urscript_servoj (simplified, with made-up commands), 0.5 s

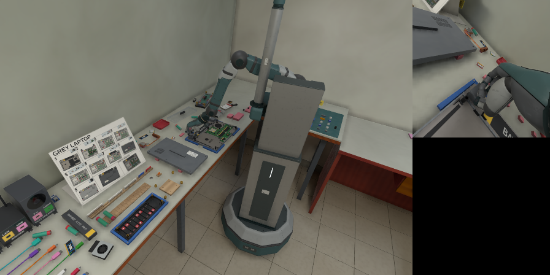R joints -101 66 99 -24 8, -71 559 825, -9 2 -100, -8 100 3, 0, tips 17 39 104, 20 50 105, 7 43 75. Torso joints 772. Base. Camera -1257 81 1737, 77 24 -58, 34 -94 5
servoj([-1.7669, 1.1536, 1.7228, -0.4125, 0.1409])
rq_move(255)
set_thumb([0.017, 0.039, 0.104])
set_index([0.020, 0.050, 0.105])
set_middle([0.007, 0.043, 0.075])
set_torso([0.772])
set_base([0.000, 0.000, 0.0000])

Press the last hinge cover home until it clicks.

servoj([-1.7670, 1.0870, 1.7754, -0.3898, 0.1411])
rq_move(226)
set_thumb([0.018, 0.028, 0.108])
set_index([0.017, 0.068, 0.108])
set_middle([0.006, 0.043, 0.075])
set_torso([0.770])
set_base([0.000, 0.000, 0.0004])
